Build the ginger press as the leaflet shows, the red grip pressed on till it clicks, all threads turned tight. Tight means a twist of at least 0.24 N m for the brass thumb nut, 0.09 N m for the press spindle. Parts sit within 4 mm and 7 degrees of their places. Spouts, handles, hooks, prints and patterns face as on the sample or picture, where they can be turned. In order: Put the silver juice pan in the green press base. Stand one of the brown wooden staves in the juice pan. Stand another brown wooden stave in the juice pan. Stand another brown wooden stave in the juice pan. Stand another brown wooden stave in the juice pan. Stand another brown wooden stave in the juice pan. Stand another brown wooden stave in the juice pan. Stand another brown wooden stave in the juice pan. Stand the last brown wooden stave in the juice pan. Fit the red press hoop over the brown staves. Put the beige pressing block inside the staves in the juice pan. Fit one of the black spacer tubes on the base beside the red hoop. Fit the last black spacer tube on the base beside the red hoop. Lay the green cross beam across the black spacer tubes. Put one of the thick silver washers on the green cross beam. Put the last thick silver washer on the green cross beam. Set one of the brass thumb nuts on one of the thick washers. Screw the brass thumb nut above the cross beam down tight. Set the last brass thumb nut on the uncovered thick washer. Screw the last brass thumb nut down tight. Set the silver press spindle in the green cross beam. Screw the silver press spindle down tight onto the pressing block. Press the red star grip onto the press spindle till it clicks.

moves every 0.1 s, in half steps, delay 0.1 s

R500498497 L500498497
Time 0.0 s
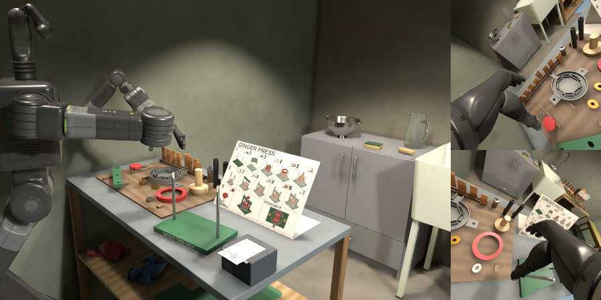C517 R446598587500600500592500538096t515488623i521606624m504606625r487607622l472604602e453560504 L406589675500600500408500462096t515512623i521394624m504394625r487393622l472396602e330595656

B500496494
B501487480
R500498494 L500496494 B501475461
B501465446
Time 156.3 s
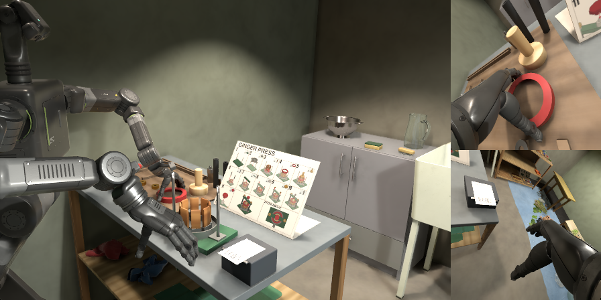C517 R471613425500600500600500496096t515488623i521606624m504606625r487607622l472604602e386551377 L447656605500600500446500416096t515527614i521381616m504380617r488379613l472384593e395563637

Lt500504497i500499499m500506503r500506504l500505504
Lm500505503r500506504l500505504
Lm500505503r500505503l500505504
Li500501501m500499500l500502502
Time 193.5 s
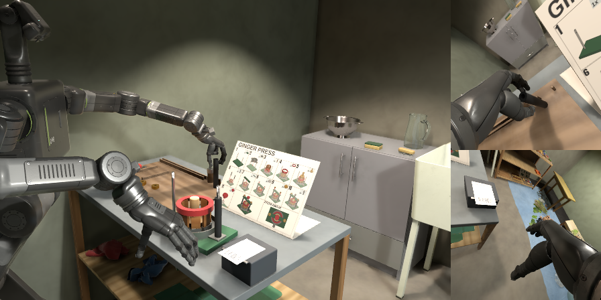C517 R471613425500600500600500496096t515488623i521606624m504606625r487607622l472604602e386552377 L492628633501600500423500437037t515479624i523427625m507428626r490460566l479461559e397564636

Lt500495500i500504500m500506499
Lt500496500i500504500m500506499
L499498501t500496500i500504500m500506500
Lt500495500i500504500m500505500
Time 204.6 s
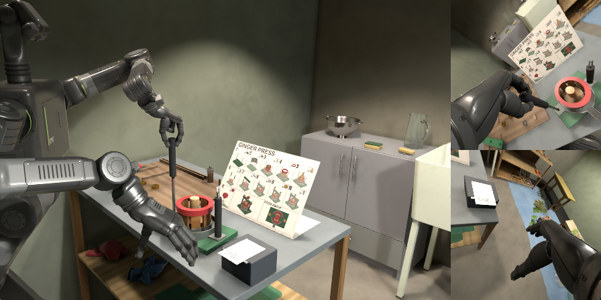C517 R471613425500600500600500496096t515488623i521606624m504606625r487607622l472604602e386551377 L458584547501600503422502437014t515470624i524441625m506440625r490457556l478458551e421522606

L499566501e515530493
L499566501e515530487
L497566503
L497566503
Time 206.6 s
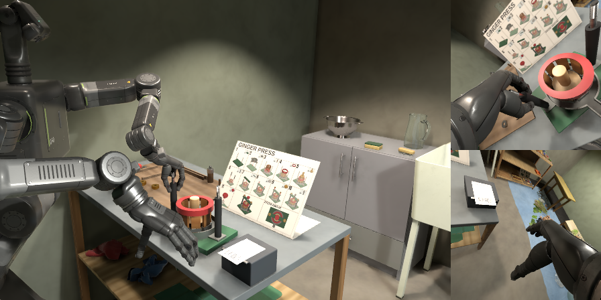C517 R471613425500600500600500496096t515488623i521606624m504606625r487607622l472604602e386552377 L458624547501600503423502437016t516471624i524440625m507440625r490457556l478458551e428544601

L500486503t500502500i500498500m500498500
L500472503t500502500i500498500m500497500
L497444506t500508500i500490500m500490500r500502504l500502502
L493426510t499508500i500489500m500490500r500501503l501502503e485452519
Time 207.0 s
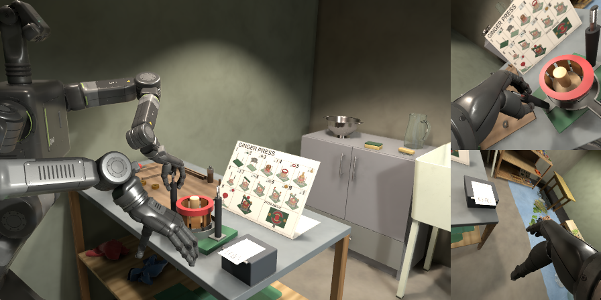C517 R471613425500600500600500496096t515488623i521606624m504606625r487607622l472604602e386552377 L458621547501600503422503437021t516473625i524438625m506437625r490457556l478458551e428542602

L482432533500502500500t499505500m500492500r500502507l501502505e473450537
L470458560500506500500
L457496594500508500500i499499500r500500504
L449522614499510501500r500500502l500500502
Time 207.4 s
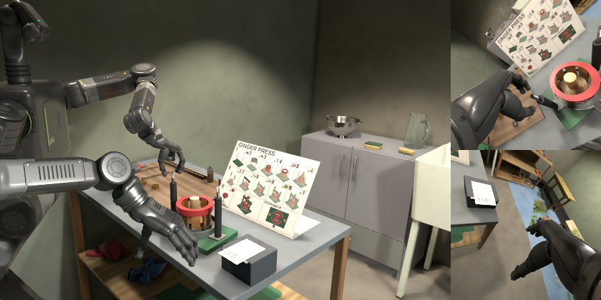C517 R471613425500600500600500496096t515488623i521606624m504606625r487607622l472604602e386552377 L455609553501600503421503438038t515480625i524427625m506427625r490459562l479461556e422534609

L443538623499510501500r500500502e403518612
L440540623499512501500l500500502e382526612
L440540623500512500500r500500502l500500502e355546614
Re500500500 L440540620500512500500r500501501e328570604
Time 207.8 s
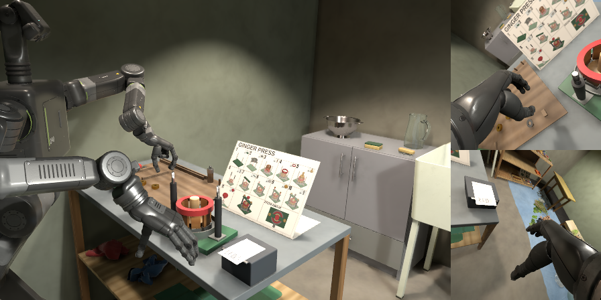C517 R471613426500600500600500496096t515488623i521606624m504606625r487607622l472604602e386551377 L444615576501600502417502444038t515480625i523427625m506427625r490459565l479461558e403537632

L439540622500510500500e305570582
L433540622500510500500e293554557
L425536613500510500500e294536527
L413538602500510500500e298522503
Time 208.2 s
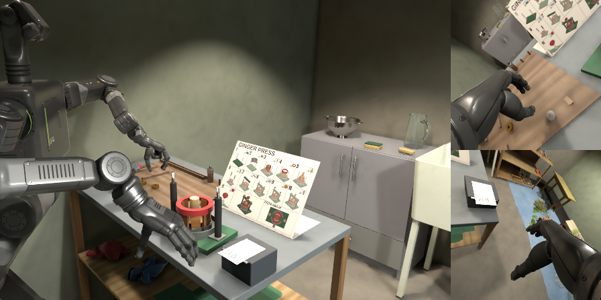C517 R471613425500600500600500496096t515488623i521606624m504606625r487607622l472604602e386552377 L432623600501600501413501451038t515480625i523427625m506427625r490460566l478461559e367550649

L403538595499510501500e303508480
L399536591499510501500
L397536590500508500500
L397536587500508500500
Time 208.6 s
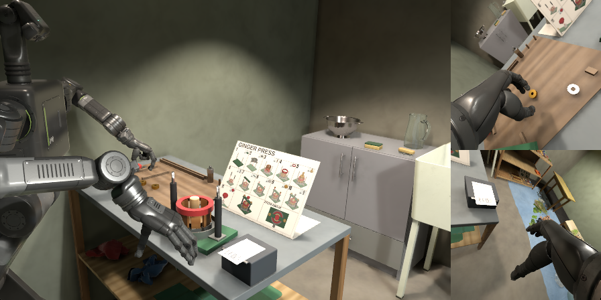C517 R471613425500600500600500496096t515488623i521606624m504606625r487607622l472604602e386552377 L413631619500600501409500458038t515480625i523427625m506427625r490460566l478461559e328552646

L397536587500510500500
L399536586499510501500
L403536584499510501500
L408534578497510500500
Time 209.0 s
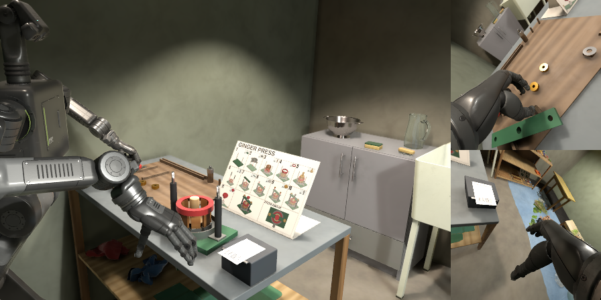C517 R471613425500600500600500496096t515488623i521606624m504606625r487607622l472604602e386552377 L392638636500600501407500464038t515480625i523427625m506427625r490460566l478461559e307544635

L428526561499508499500
L451516542
L479506519
hold
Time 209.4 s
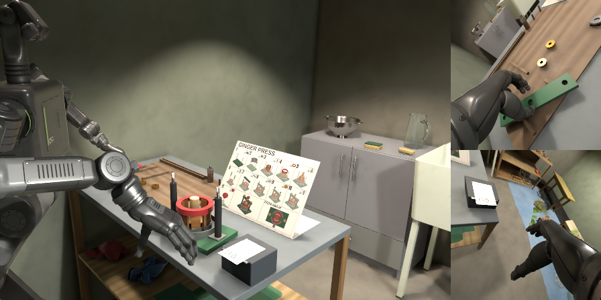C517 R471613426500600500600500496096t515488623i521606624m504606625r487607622l472604602e386552377 L377644649500600500405500469038t515480625i523427625m506427625r490460566l478461559e304537632

hold
hold
hold
hold
